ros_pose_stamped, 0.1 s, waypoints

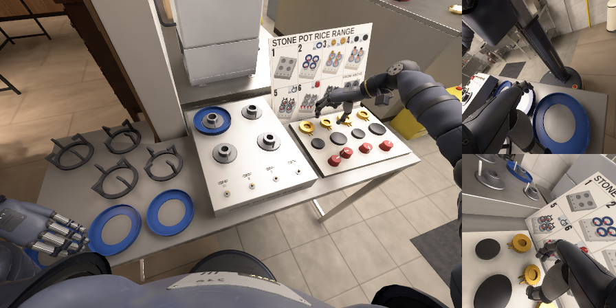R 656 -313 54, 0 0 -100, 45 89 0, 60, tips 15 10 124, 24 85 126, 6 85 125, -10 40 66, -21 39 60. L 168 449 41, 2 4 -100, 28 96 5, 96, tips 15 35 107, 21 -129 108, 4 -130 109, -12 -130 105, -30 -124 84. Base. Camera 122 7 526, 58 5 -82, 9 -100 0
right_pose: {position: {x: 0.6560, y: -0.3132, z: 0.0545}, orientation: {x: -0.232, y: -0.973, z: 0.000, w: 0.002}}
right_gripper: {position: 0.0599}
right_thumb: {thumb_x: 0.0152, thumb_y: 0.0098, thumb_z: 0.1243}
right_index: {index_x: 0.0238, index_y: 0.0847, index_z: 0.1256}
right_middle: {middle_x: 0.0058, middle_y: 0.0845, middle_z: 0.1254}
right_ring: {ring_x: -0.0098, ring_y: 0.0400, ring_z: 0.0660}
right_little: {little_x: -0.0214, little_y: 0.0386, little_z: 0.0596}
left_pose: {position: {x: 0.1679, y: 0.4488, z: 0.0412}, orientation: {x: 0.143, y: 0.990, z: 0.022, w: 0.007}}
left_gripper: {position: 0.0960}
left_thumb: {thumb_x: 0.0155, thumb_y: 0.0353, thumb_z: 0.1071}
left_index: {index_x: 0.0212, index_y: -0.1287, index_z: 0.1080}
left_middle: {middle_x: 0.0038, middle_y: -0.1296, middle_z: 0.1092}
left_ring: {ring_x: -0.0123, ring_y: -0.1300, ring_z: 0.1054}
left_little: {little_x: -0.0304, little_y: -0.1244, little_z: 0.0842}
base: {forward: 0.0000, left: 0.0000, turn_left: 0.000}

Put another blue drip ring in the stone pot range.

right_pose: {position: {x: 0.6556, y: -0.3129, z: 0.0546}, orientation: {x: -0.232, y: -0.973, z: 0.000, w: 0.002}}
right_gripper: {position: 0.0598}
right_index: {index_x: 0.0237, index_y: 0.0849, index_z: 0.1256}
right_middle: {middle_x: 0.0058, middle_y: 0.0843, middle_z: 0.1254}
right_ring: {ring_x: -0.0100, ring_y: 0.0402, ring_z: 0.0669}
right_little: {little_x: -0.0207, little_y: 0.0385, little_z: 0.0601}
left_pose: {position: {x: 0.1445, y: 0.4685, z: 0.0116}, orientation: {x: 0.189, y: 0.982, z: 0.024, w: 0.002}}
left_thumb: {thumb_x: 0.0154, thumb_y: 0.0352, thumb_z: 0.1072}
left_index: {index_x: 0.0213, index_y: -0.1287, index_z: 0.1080}
left_middle: {middle_x: 0.0039, middle_y: -0.1299, middle_z: 0.1088}
left_ring: {ring_x: -0.0128, ring_y: -0.1304, ring_z: 0.1045}
left_little: {little_x: -0.0301, little_y: -0.1245, little_z: 0.0842}
base: {forward: 0.0001, left: 0.0000, turn_left: 0.000}
